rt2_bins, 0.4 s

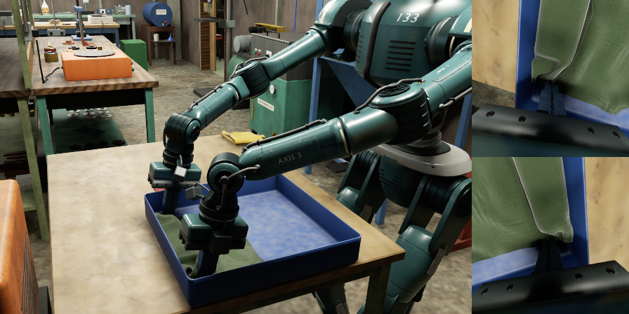R 625 -102 20, 20 -1 -98, 98 -5 20, 2. L 644 158 20, 21 -2 -98, -97 8 -21, 2. Base. Camera 891 757 518, -43 -83 -37, -89 45 2

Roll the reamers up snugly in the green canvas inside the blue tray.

0 131 128 127 128 126 127 248 130 128 128 129 126 127 248 128 128 128
